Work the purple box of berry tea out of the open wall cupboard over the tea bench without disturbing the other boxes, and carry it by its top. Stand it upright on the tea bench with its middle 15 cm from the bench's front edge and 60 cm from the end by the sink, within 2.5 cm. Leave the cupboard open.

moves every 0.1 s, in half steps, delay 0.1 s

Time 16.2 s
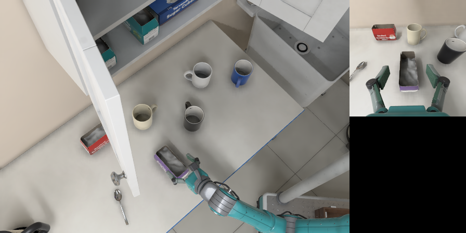C568 R519839341441550564574500568086

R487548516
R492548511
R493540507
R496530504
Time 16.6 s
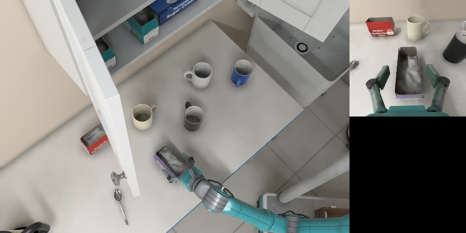C568 R515850344441550564573500568086

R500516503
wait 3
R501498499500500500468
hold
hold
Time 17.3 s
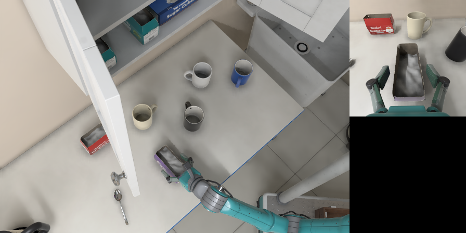C568 R515853345441550564573500568086

R503496500
hold
hold
hold
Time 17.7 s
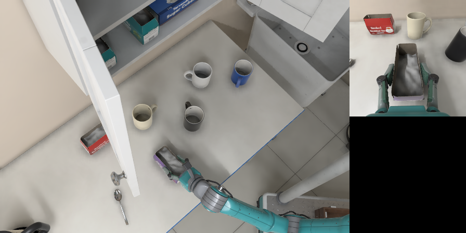C568 R515853345441550564573500568060

hold
R501498499500500500493
R501498499500500500504
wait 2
R504492499
R506480497
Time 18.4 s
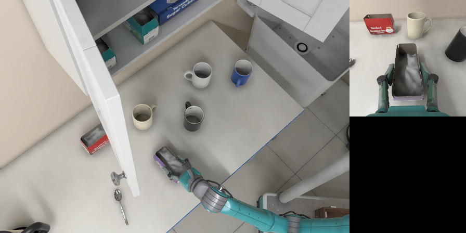C568 R515853345441550564573499568060

R513474490
R524480479500502503500
R527492476501504501500
R521504481500504500500
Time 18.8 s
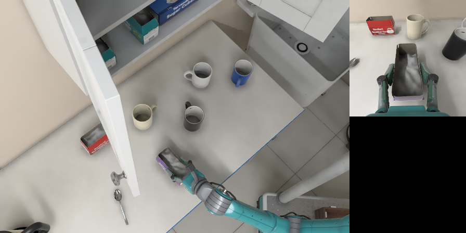C568 R519849341441549564574500567060

R513510487
hold
hold
hold
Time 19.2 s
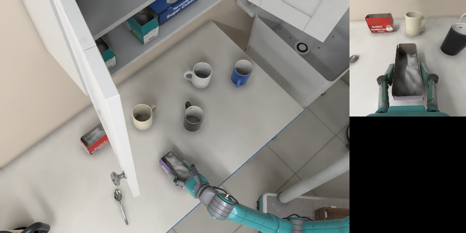C568 R521851339442550565575500566060

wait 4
R500500500
R500504500
R503506500
R503508500
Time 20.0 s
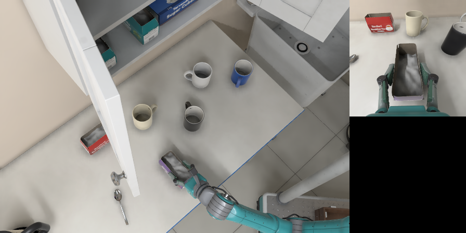C568 R520852339442550565575500566060

R503508500
R503496500
hold
hold
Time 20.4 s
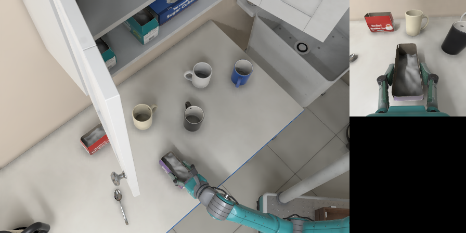C568 R521853339442550565575500566060

hold
hold
hold
R500498500500500500530
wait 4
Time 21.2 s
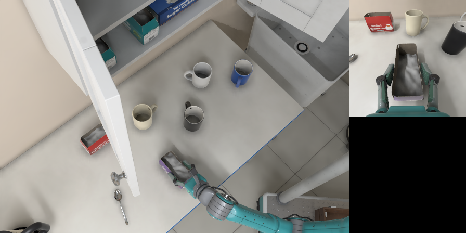C568 R520853339443550565575500566069

hold
hold
R507492496
R513482487
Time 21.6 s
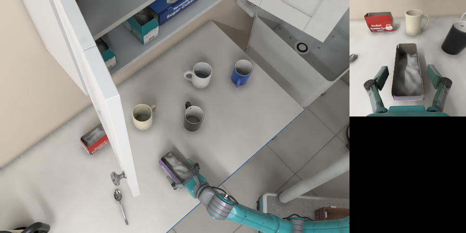C568 R520853339443550565575500566090

R518472479
R525466474
R532458467
R535452462
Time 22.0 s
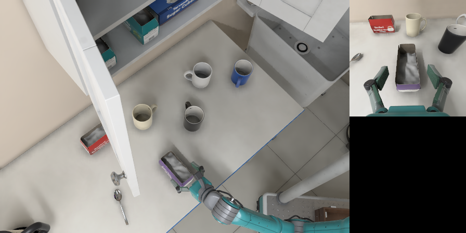C568 R525847334442550565575500566090

R532454464
R528460469
R522468477
R517476483
